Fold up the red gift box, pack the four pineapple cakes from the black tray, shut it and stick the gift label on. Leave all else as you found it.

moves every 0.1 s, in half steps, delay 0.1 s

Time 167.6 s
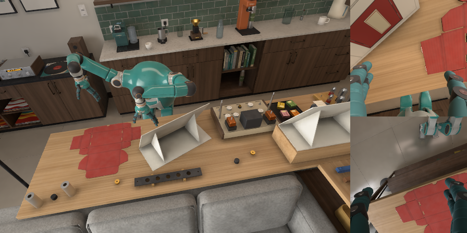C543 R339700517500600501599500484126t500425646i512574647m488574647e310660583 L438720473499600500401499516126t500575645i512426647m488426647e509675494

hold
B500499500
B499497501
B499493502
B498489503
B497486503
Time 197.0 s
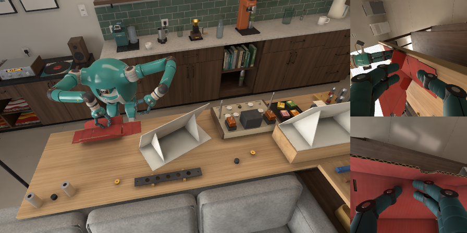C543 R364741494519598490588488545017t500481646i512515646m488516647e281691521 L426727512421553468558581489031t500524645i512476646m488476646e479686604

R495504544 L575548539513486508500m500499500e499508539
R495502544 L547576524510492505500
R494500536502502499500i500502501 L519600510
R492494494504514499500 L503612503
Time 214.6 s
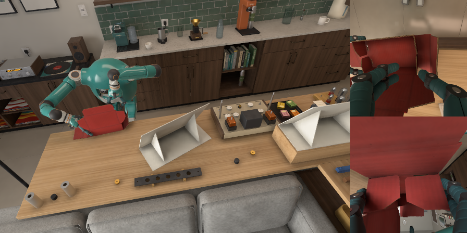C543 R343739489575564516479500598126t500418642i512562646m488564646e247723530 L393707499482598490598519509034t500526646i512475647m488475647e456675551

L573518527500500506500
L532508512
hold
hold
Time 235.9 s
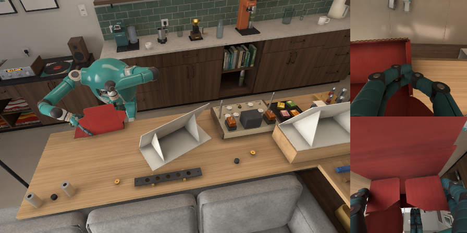C543 R343739491576564511486500599126t500419643i512566647m488567647e243722532 L391724499500600500599500513000t500501643i512498645m488498645e450676544

hold
hold
hold
Rt500504502i500499500m500497501 L502506499500498500500
L504510499t500484490i500513493m500514493
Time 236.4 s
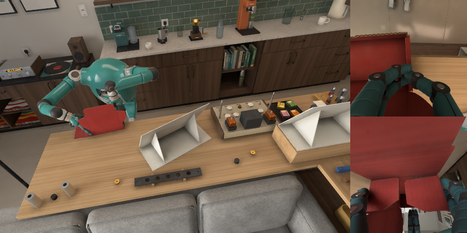C543 R343739491576564510486501599126t500419643i512565647m488566647e243722532 L392724498500600500599500513000t500501643i512498645m488498645e450676544

L504514499t500491494i500508496m500508496
Rt500504501m500497500 L502516499t500497498i500503499m500503499
L502516499t500503501i500498501m500499501
Rt500504501 L502518499m500498501
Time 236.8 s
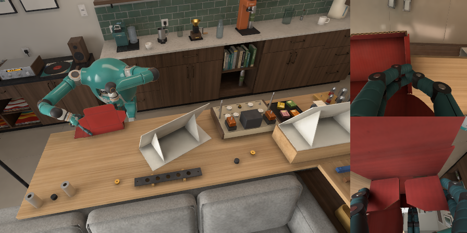C543 R343739491576564510486501599126t500420643i512565647m488565647e243722532 L392726498500600499599500514000t500504644i512498645m488499645e450677544

Rt500504502 L502522499
L502526499i500497501
Rt500505502 Lm500496502
Lt500499499
Lt500491495i500502499m500502500
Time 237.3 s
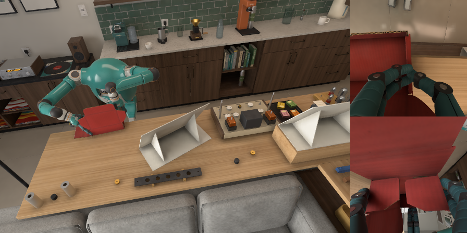C543 R343739491576564510486501599126t500421643i512565647m488565647e243722532 L392726498500600499599500514000t500506644i512499644m488499643e450677544

Lt500483490i500509496m500509496
Rm500498501 Lt500479488i500513495m500512495
Li500512495m500512495
Rt500504503 L502518499t500481489m500511495
L502506499t500495496i500497500m500498501
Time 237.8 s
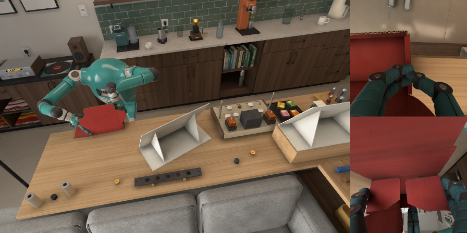C543 R343739491576564510486501599126t500421643i512565647m488566647e243722532 L392726498500600499599500514000t500503643i512501643m488501643e450678544

L502492499t500519503i500476504m500479504
L499482498t500540503i500461504m500456504
L498476501i500457502
Rt500504501 L498482501t500528500m500472500
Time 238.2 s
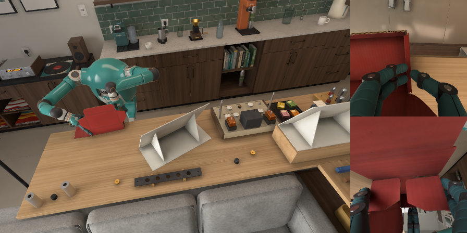C543 R343739491576564510486501599126t500421645i512565647m488566647e243722532 L392725498500600500599500514019t500519645i512483647m488484646e450677544

Rm500497501 L497490499i500485499m500486499
L495498498
Rm500496501 L490500497i500499500
Rt500503501 L489500498
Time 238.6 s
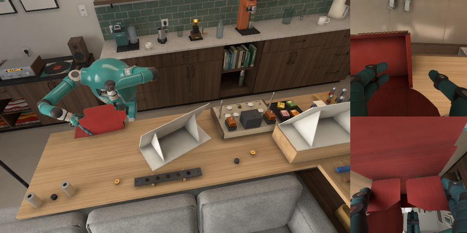C543 R343739491576564510486501599126t500422644i512565647m488567647e243722532 L391722498500600500599500514075t500546646i512454647m488455647e449676543

L489500498
L489500498
L488500496
Rm500496501 L486500496
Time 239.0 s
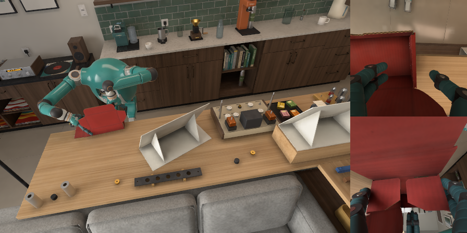C543 R343739491576564511486501599126t500422644i512565647m488566647e243722532 L389722497500600500599500514076t500547645i512454647m488454647e447676542

Rt500502501 L486502496
L489502498
L490502497
Rm500495501 L492504494501500496500
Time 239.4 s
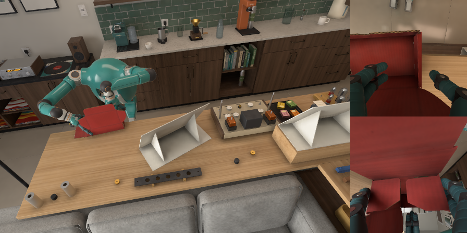C543 R343739491576564511486501599126t500421644i512565647m488566647e243722532 L386722497500600500599500514076t500547645i512454647m488454647e445676540

L494506494502500493500
L496504495502500493500e485492495
L499506496501500496500
L500524500501500496500
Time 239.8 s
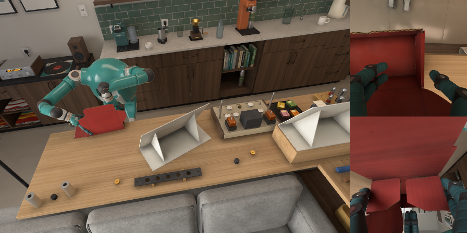C543 R343739491576564511486501599126t500421644i512565647m488565647e243722532 L385723495504600501599495514076t500547645i512454647m488454647e442675538

Rm500496501 L500548500
R500500500 L500560500
L500554500499500498500
L501534502
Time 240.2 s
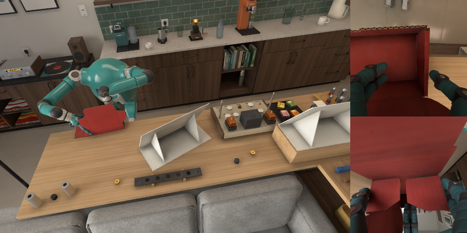C543 R343739491576564511486500599126t500421644i512565647m488565647e243722532 L385733495506600502599493514076t500547645i512454647m488454647e442679537

hold
Rm500497501
hold
Rt500498499i500504500m500501501 L500500500
Rt500489493i500518495m500515496 L499506498
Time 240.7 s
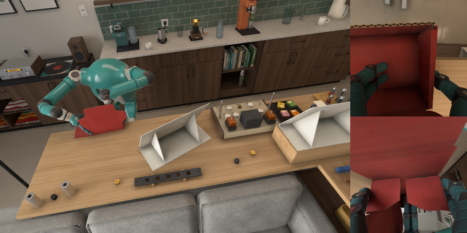C543 R343739491576564511486500599126t500421644i512565647m488566647e243722532 L385736496507600501599493514076t500547645i512454647m488454647e442680537

Rt500485490i500518494m500520493 L497514499
Rt500489492m500517493 L497518499502502499500
R499500498t500499499i500506497m500507496 L497516499
R497498491500490500500t500506504 L499516498
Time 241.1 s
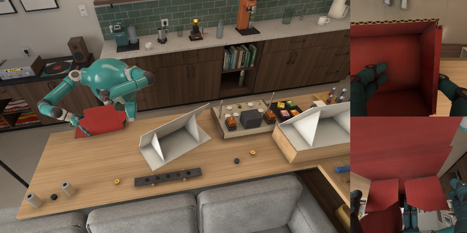C543 R343739491576564511486500599126t500408635i512582641m488584641e243722532 L385738495507600502599492513076t500547645i512454647m488454647e442681536

R493494486500482500500m500499500 L499516498
R484488484500486500500 L499514498500500500500
R471482485500494500500t500502501
R461472486
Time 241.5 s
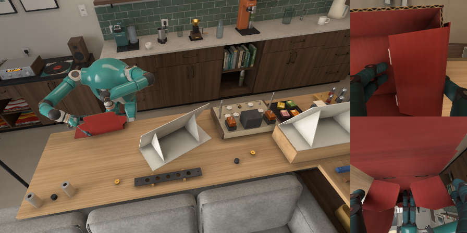C543 R341737489575564517477500597126t500414639i512584641m488584641e246722530 L384739495506600501599494513076t500548645i512455646m488455646e442681536

R462468488
R478480493 L502512499t500498500i500499501m500498501
R492494496 Li500498501
hold
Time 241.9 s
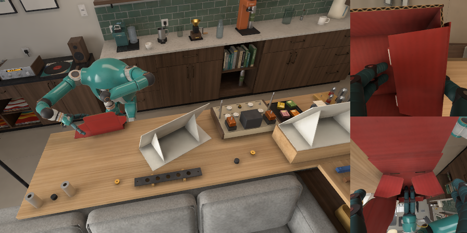C543 R334732487575564517477500597126t500415640i512584641m488584641e244719530 L384739495506600501599494513076t500548645i512455646m488455646e443681536

Lt500498500m500498501
R497496497t500504503i500496503m500496503 Lm500497501
R474466492t500512506i500488506m500488506
R449436488504502499500t500512505i500487505m500487505e483460506 Lt500497501
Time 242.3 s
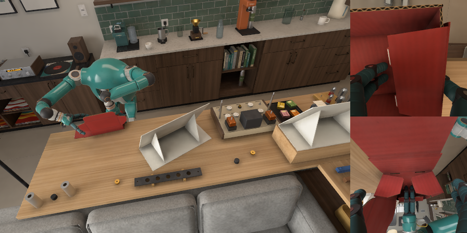C543 R334731487575564518477500597126t500416640i512583641m488583641e244719530 L384739495505600501599495513076t500548645i512455647m488455646e443681536

R436430493515512499500t500511503i500488503m500487503
R436444499525522500500i500489501m500490501 Lm500497501
R444470505538532499500i500487501m500487501 Lt500498500i500498500
R451490511544540499500t500502500i500487500m500487500
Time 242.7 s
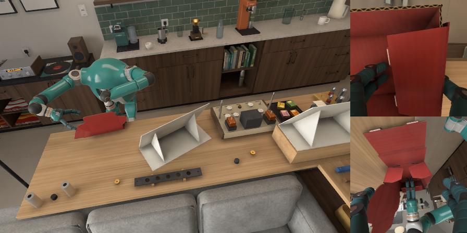C543 R320717486577562517488488599119t500430645i512566646m488566646e236711534 L384739495505600501599495513076t500547646i512454647m488454647e443681536

R454500514548542498500t500506500i500488500m500488500
R454500514548542498500t500511500i500488500m500488500e450492543 Lm500497501
R456500513546542498500t500511500i500488500m500488500
R454500514548542498500t500510500i500488500m500488500
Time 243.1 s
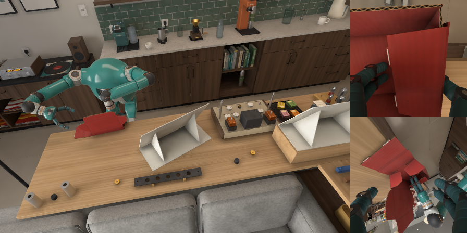C543 R311717488581557513515458590100t500436646i512553647m488553646e228710541 L384739495505600501599495513076t500547646i512454647m488454647e443681536

R454500514548542498500t500509500i500488500m500488500
R454502514548540498500t500509500i500488500m500488500
R457502515546540498500t500510500i500488500m500488500 Lm500496500
R457510515546540498500t500510500i500488500m500488500e462472556 Lt500498499
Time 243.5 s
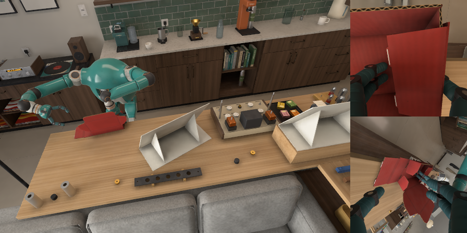C543 R301717492584553507539431560073t500448646i512538647m488539647e219708551 L384739495505600501599495513076t500547646i512454647m488454647e443682536

R462534511540536499500t500510500i500494500m500490500e467480552 Le492496496
R469562509532528499500t500510500i500495500m500495500 Lm500496501
R482588504517516500500t500512500i500496500m500497500 Lt500499500
R494602500t500512500m500498500
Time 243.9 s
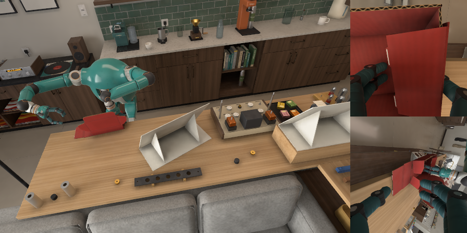C543 R293726495585552499551417523049t500461646i512528647m488527647e211706563 L384739495505600501599495513076t500547645i512454646m488454646e443681537

R499606498t500502500i500499500
R499608498t500506499i500494499m500494499e501538497
R499608498t500504500i500499500m500499500e503538497
R499598498t500507499i500496499m500497499e505540496
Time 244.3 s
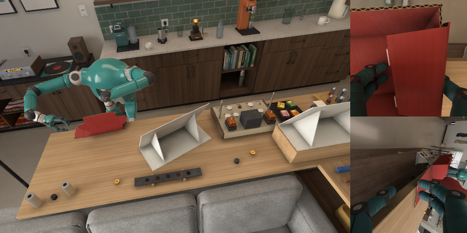C543 R293748495586552499551417523036t500470645i512524646m488523646e211714563 L384739495505600501599495513076t500547645i512454646m488454646e443681537

R499564498t500512497i500493498m500493498e504524494 Lt500499501m500496501
R499524498t500501500i500502500m500502500e501506497
Ri500504501m500504501e500502500
hold
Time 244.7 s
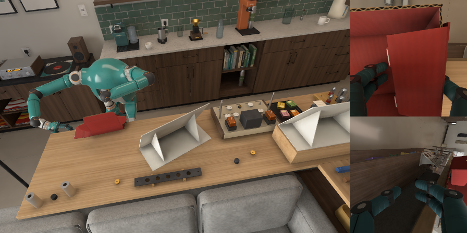C543 R293759495586552499550417523026t500477644i512521646m488521645e212718563 L384739495505600501599495513076t500547646i512454647m488454647e443681537

Li500499501
R499492498
R501450497500498500500 Lt500499500
R501406497
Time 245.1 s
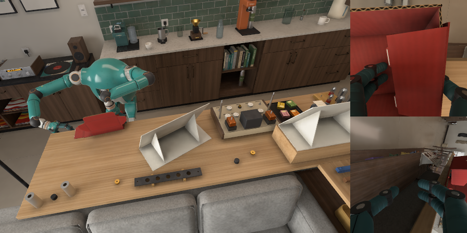C543 R293758495586552499551417523033t500474645i512525647m488525646e212716563 L384739495505600501599495513076t500547646i512454647m488454647e443681537

R501384497500498500500e499452498
R502384499500496500500e501454497 Li500499500
R505386496497494499500e506462492 Lt500499499
R511394494491490499500
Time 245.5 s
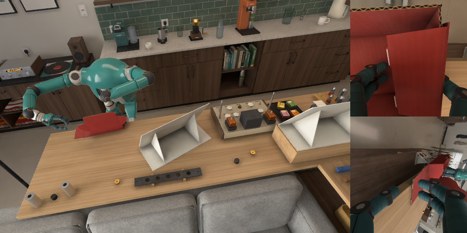C543 R293736494585552500551417524033t500474645i512525647m488525646e211709562 L384739495505600501599495513076t500547646i512454647m488454647e443680537

R525426487472474499500
R542466481453456500500 Lm500495500
R549492476445448500500
R549500476443448501500e546518439
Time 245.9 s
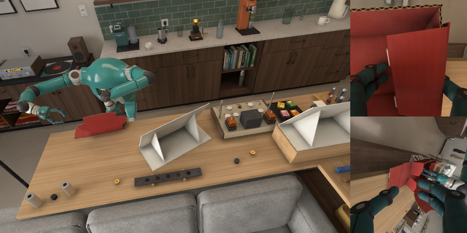C543 R299720492585553507540427555034t500474645i512525647m488525646e219709551 L384739495505600501599495513076t500547645i512454647m488454647e443680537

R550504478443450501500
R550504478441448500500
R549504476442450499500
R550506478443450501500 Lt500498501
